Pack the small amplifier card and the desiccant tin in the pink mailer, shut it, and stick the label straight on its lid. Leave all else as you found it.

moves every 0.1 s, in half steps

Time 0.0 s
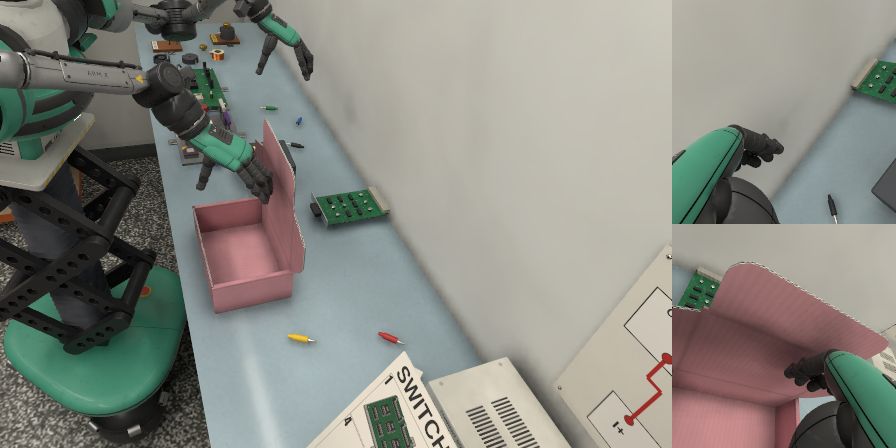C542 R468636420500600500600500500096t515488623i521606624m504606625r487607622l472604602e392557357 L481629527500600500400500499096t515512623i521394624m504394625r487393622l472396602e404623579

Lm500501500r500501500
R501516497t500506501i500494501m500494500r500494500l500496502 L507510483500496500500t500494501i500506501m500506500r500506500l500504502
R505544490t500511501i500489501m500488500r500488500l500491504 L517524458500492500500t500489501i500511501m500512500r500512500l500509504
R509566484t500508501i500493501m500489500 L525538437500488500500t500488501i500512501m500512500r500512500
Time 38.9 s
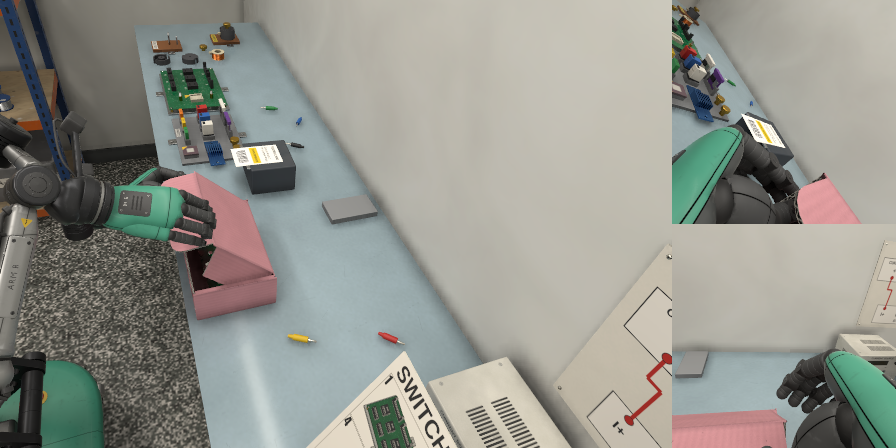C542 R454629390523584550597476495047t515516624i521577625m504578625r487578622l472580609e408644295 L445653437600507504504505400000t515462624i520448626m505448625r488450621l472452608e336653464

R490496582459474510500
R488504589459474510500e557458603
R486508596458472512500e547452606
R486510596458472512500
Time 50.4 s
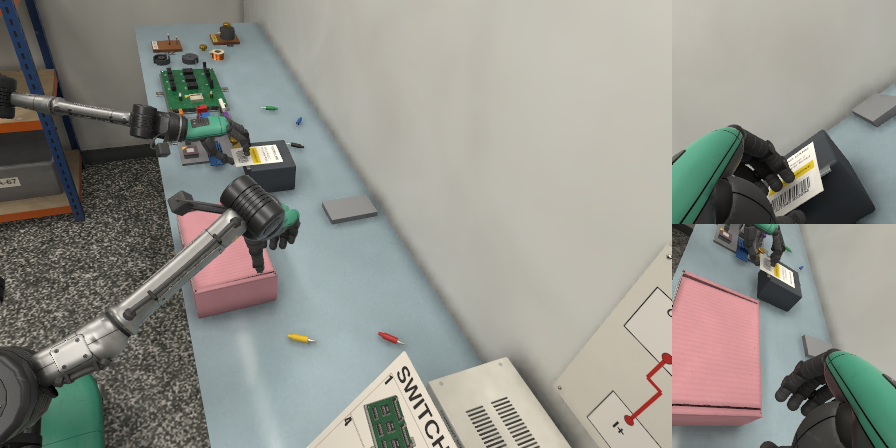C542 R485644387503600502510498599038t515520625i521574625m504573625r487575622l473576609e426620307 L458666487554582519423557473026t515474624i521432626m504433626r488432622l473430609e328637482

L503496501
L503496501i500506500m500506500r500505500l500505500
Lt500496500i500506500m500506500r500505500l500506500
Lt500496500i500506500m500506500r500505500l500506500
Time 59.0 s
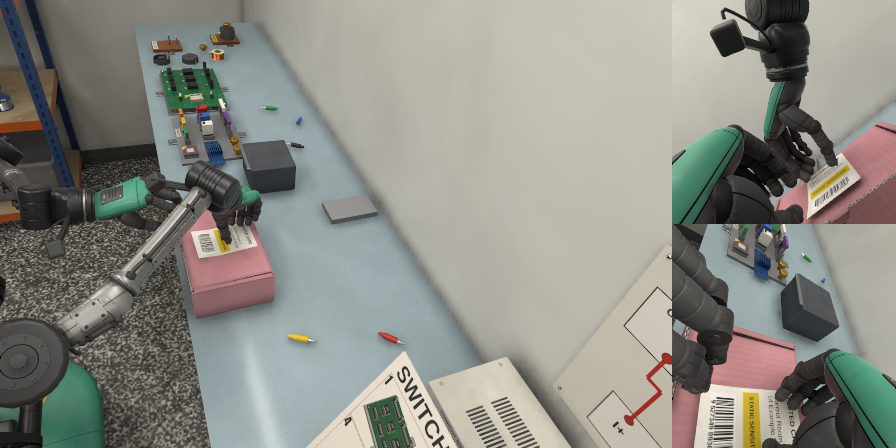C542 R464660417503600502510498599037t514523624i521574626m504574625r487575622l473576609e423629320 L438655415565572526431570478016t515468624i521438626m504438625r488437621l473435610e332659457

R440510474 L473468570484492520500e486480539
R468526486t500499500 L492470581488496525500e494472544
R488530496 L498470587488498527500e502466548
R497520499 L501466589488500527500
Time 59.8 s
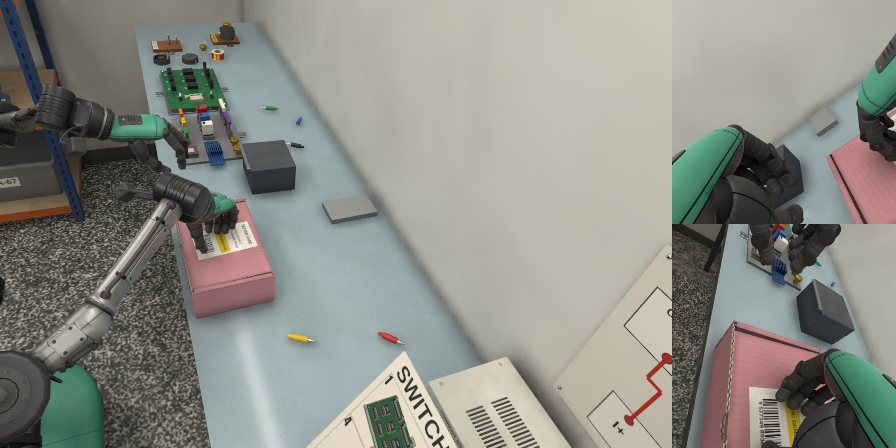C542 R455664414503600502510498599038t514520624i521573625m504574625r487575622l473576609e421632313 L433645444538591515415540466016t515468624i521438626m504438625r488437621l472435610e331648472

Ri500500501
hold
hold
Ri501501500
hold
hold
Rt501498500
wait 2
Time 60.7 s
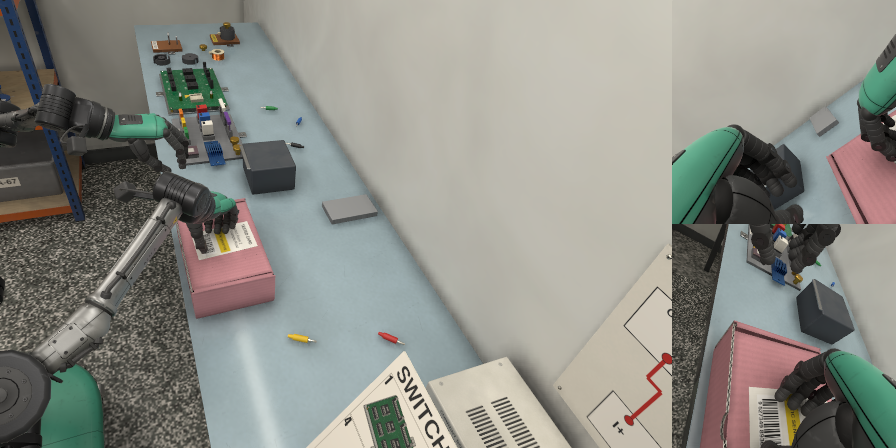C542 R455663414503600502510498599038t515521624i521573625m504574625r487575622l473576609e421632313 L433645443538591515415541466016t515468624i521438626m504438625r488437621l472435610e331648472

R499476490500504500500t502492500i500507500m500505500r500505500l500506500 L500490517498500505500t500506500i500495500m500494500r500495500l500495500
R499444479500506500500t502485500i500514500m500511500r500510500l500511500 L499480534496500512500t500511500i500489500m500489500r500490500l500491500
R512428456502514499500t500483500i500517500m500515501r500513500l500513499 L498472543494500515500t500516500i500484500m501486500r500486500l500487500
R524438435500520500500t499490500i500510500m500511500r500511499l500509499 L498472543493500517500t500517500i500483500m501485500r500485500l501486500
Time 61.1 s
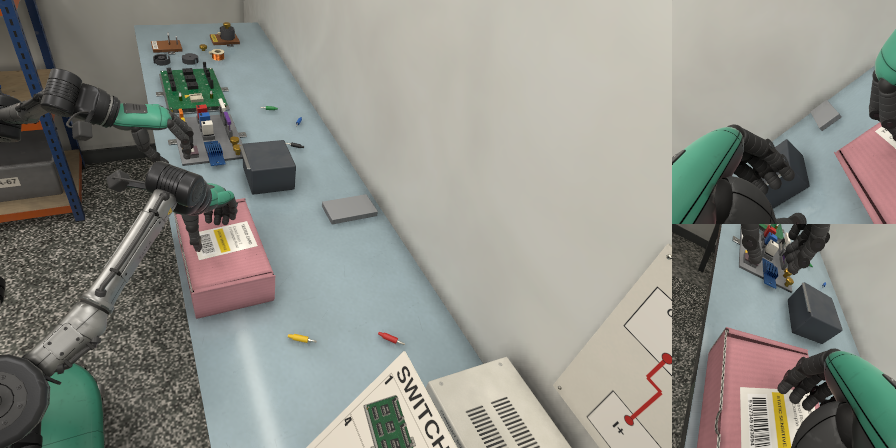C542 R456655410504600502515497599063t516507625i522587626m504585625r487584622l472587609e422630310 L433642449532594513413534465037t515479624i521427626m504428625r488427621l472426610e332645474

R532448419500524500500 L498474543493500515500t500517500i500483499m500483500r500483500l500485499
R533448419503526501500t499500500i499499500l500502500e495474436 L498474539494500515500t500512500l500489499
R533450419503526501500 L498484526m500493500r500493500
R533450419502526499500
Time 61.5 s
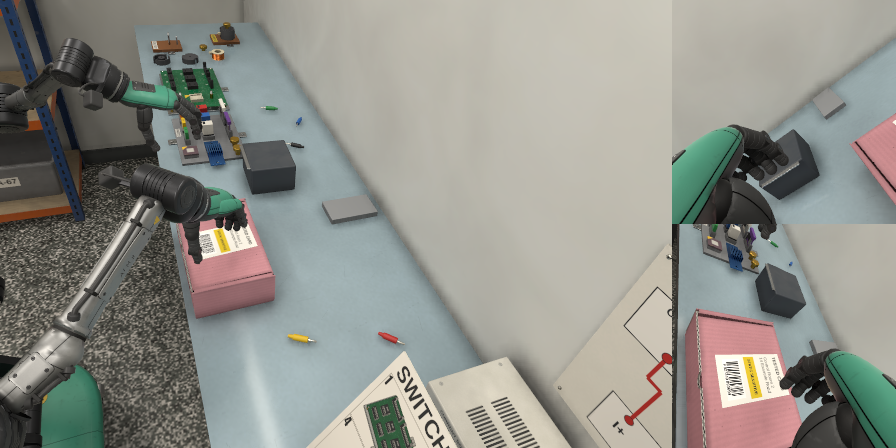C542 R462644393504600503532496595071t515503624i521590626m504590625r487590621l473591609e421625297 L432637456523597509410524464070t515496625i521411625m504411625r488410622l472410609e334641477

R533452419500524500500 L498500501500500500500l500498499
R531454424500522500500
R521468450500516500500 L500500500
Ll500500501
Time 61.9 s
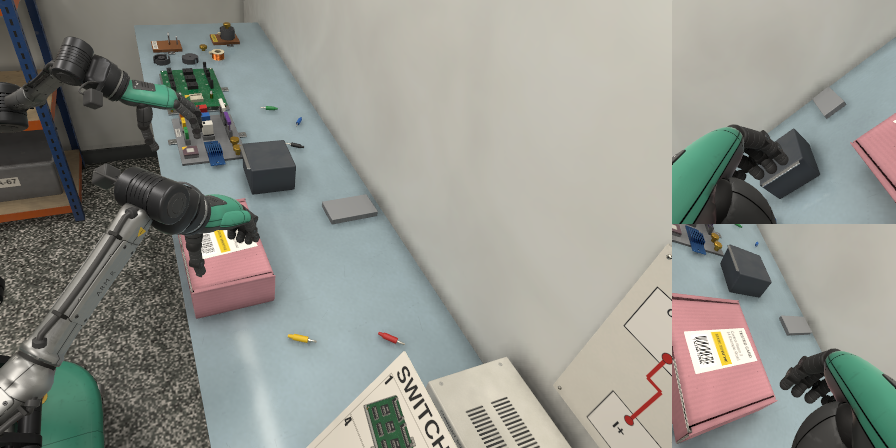C542 R468636379505600503546495589071t515504624i521590626m504590625r487591621l473590609e419621288 L432637456523597509410524464071t515496624i521410625m504410625r488410622l472408608e334641477

Ll500500501
hold
hold
hold
L499498498l500501501
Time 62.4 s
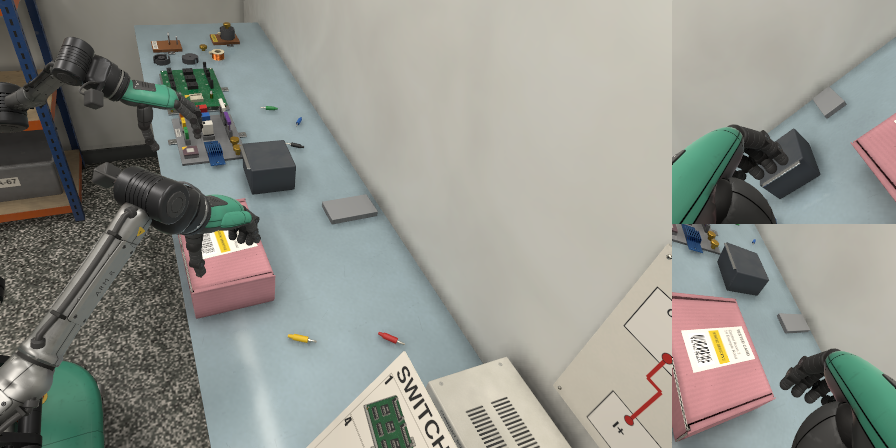C542 R469636379505600503547496588071t515504624i521590626m504590625r487591621l473590609e419621288 L432637456523597509410524464071t515496624i521410625m504410625r488410622l472408608e334641477

hold
L497498499l500500501
Ll500499500
hold
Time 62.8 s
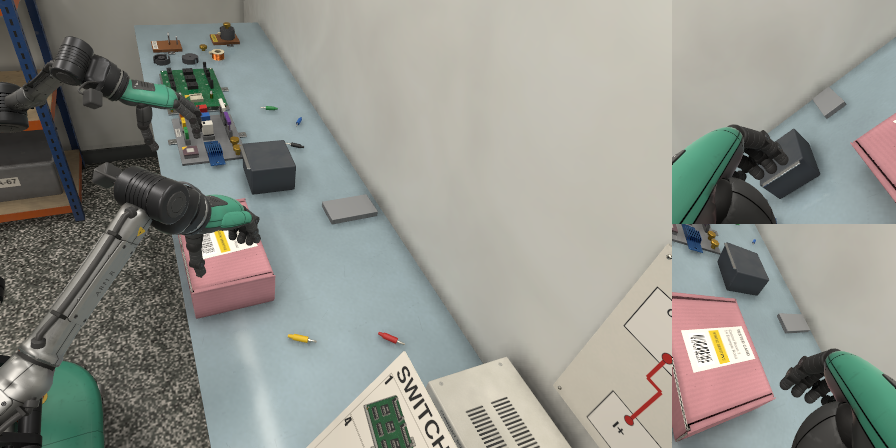C542 R469636379505600503547496588071t515504624i521590626m504590625r487591621l473590609e419621288 L432637456523597509410524464071t515496624i521410625m504410625r488410622l472409609e334641477

hold
hold
hold
hold
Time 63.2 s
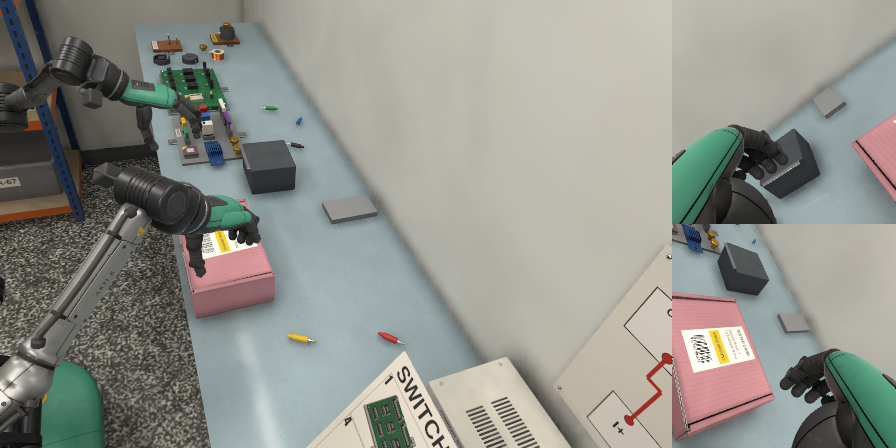C542 R469636379505600503547496588071t515504624i521590626m504590625r487591621l473590609e419621288 L432637456523597509410524464071t515496624i521410625m504410625r488410622l472408608e334641477

hold
hold
hold
hold
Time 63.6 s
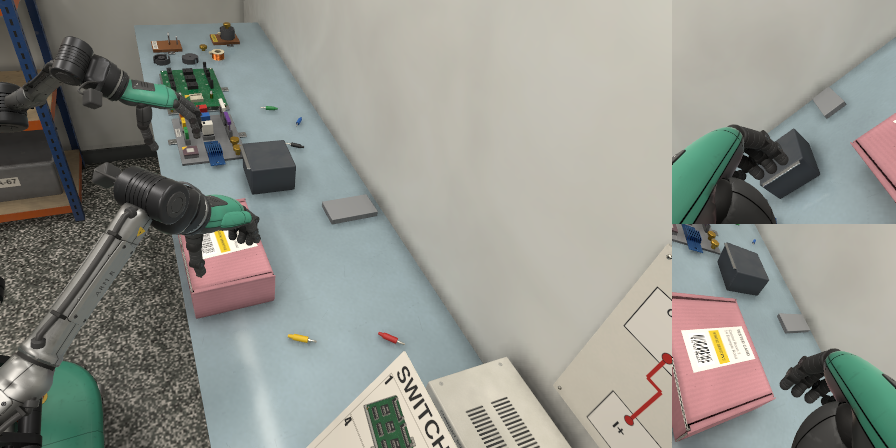C542 R469636379505600503547496588071t515504624i521590626m504590625r487591621l473590609e419621288 L432637456523597509410524464071t515496624i521410625m504410625r488410622l472408608e334641477

done
